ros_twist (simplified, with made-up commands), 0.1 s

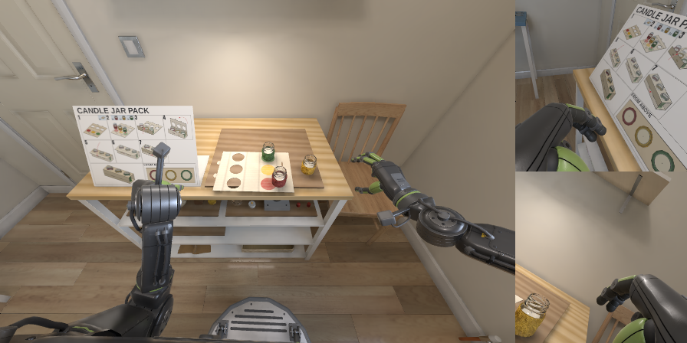R 483 -302 139, 68 21 -71, 71 6 70, 76, tips 15 2 124, 24 92 125, 6 93 125, -10 41 66, -21 39 59. L 419 288 134, 67 -2 -74, -4 -100 0, 71, tips 15 -4 124, 24 -90 126, 7 -90 125, -10 -40 66, -22 -39 59. Base. Head 2 46. Camera 101 1 533, 70 3 -71, 4 -100 0

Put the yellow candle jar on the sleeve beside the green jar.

right_twist: {linear: {x: 0.168, y: 0.014, z: -0.012}, angular: {x: 0.28, y: 0.35, z: -0.52}}
right_gripper: {position: 0.077}
right_thumb: {thumb_x: 0.000, thumb_y: 0.000, thumb_z: 0.000}
right_index: {index_x: 0.000, index_y: 0.000, index_z: 0.000}
right_middle: {middle_x: 0.000, middle_y: 0.000, middle_z: 0.000}
right_ring: {ring_x: 0.000, ring_y: 0.000, ring_z: 0.000}
right_little: {little_x: 0.000, little_y: 0.000, little_z: 0.000}
left_twist: {linear: {x: 0.000, y: 0.000, z: 0.000}, angular: {x: 0.00, y: 0.00, z: 0.00}}
left_gripper: {position: 0.071}
left_thumb: {thumb_x: 0.000, thumb_y: 0.000, thumb_z: 0.000}
left_index: {index_x: 0.000, index_y: 0.000, index_z: 0.000}
left_middle: {middle_x: 0.000, middle_y: 0.000, middle_z: 0.000}
left_ring: {ring_x: 0.000, ring_y: 0.000, ring_z: 0.000}
left_little: {little_x: 0.000, little_y: 0.000, little_z: 0.000}
cmd_vel: {linear: {x: 0.000, y: 0.000}, angular: {z: 0.00}}
head: {pan: 0.00, tilt: 0.00}
